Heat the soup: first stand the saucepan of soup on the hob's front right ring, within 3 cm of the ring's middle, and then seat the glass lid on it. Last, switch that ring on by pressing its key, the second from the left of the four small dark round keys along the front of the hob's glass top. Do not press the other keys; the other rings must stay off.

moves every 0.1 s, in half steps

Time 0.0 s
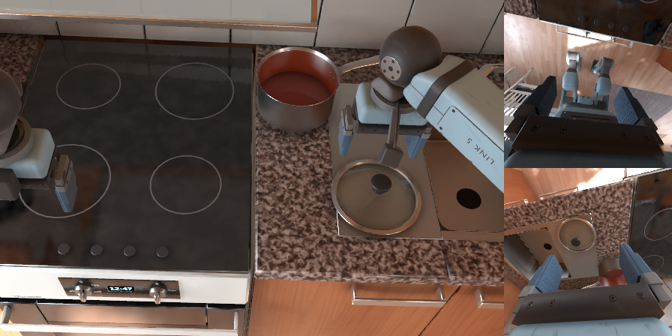C553 R556666381500600500400500501094e614633301 L436656348500600500600500499094e336624345

hold
R495506509500508500500
R489516523500522500496
R481530540500540503500
R471542556500558503493
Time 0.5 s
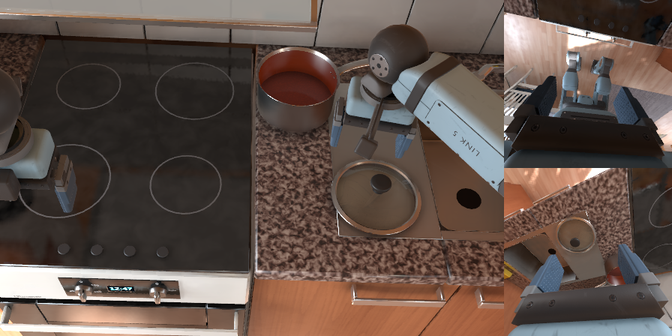C553 R553671388499600500403499524087e612634305 L436656348500600500600500499094e336624345

R467548566501568501500
R466550570503570503497e461500557
R465548571503570503500e457500559
R465544571503570503497e454504559
R463544573504570501500e452504556
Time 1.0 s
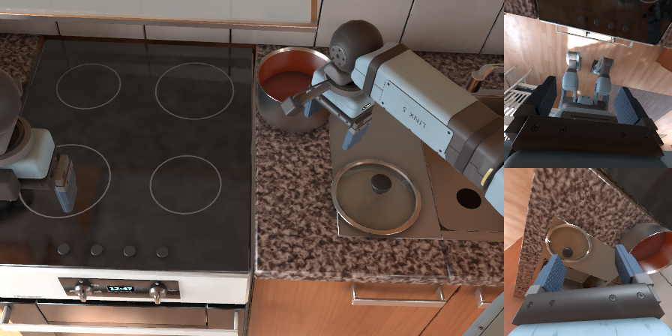C553 R543684407498600502440497580081e600634321 L436656348500600500600500499094e336623345

R463542573504570501497
R462538574504572501500
R463536576503572500497
R465534577503570500500
R463532578506570500497
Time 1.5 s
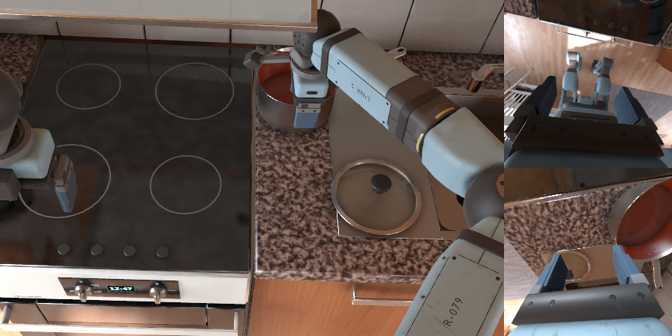C553 R532695428500600506504494600072e583638337 L436656348500600500600500499094e336624345

R462530577506570500500
R463528576504568499500
R467522566504558499500e417512545
R477514547503542500500
R488506527501524499500
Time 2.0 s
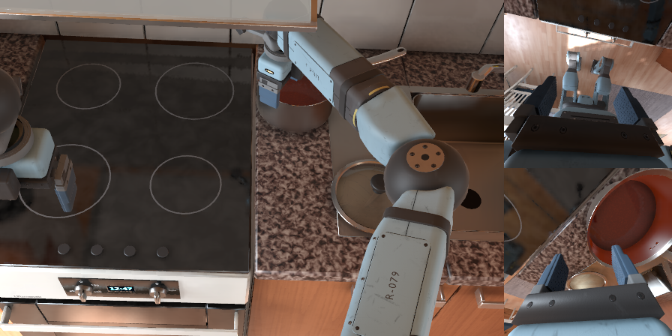C553 R524701444504600507552492585072e562642350 L435656348500600500600500499094e336624345

hold
hold
hold
R500502500501500501493
R500518503
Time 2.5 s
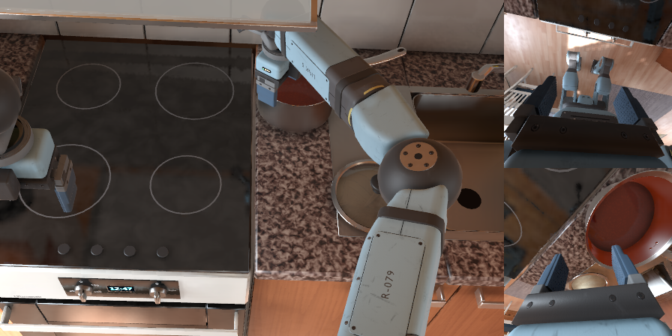C553 R523701445504600507555491583069e560643350 L435656348500600500600500499094e336624345

R501538504500500500484
R500560506
R502570507500502500495
R500564506
R500548503500500500496
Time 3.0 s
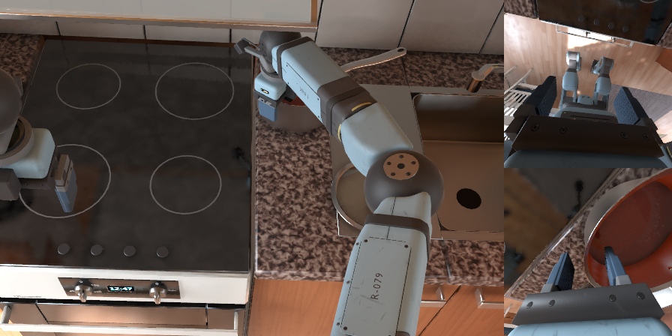C553 R524716447504600507556492583051e557651352 L436656348500600500600500499094e336624345

R500532503
R501522501
R501512501
R501504501
hold
R500498500500500500460
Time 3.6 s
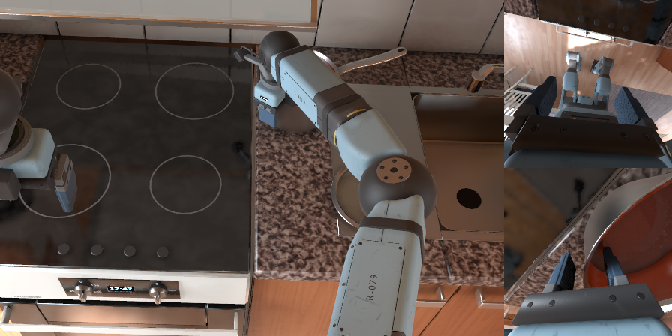C553 R524722447505600507556492583047e556654353 L436656348500600500600500499094e336624345

R500498500500500500460
R500500500500500500460
R500500500500500500470
hold
hold
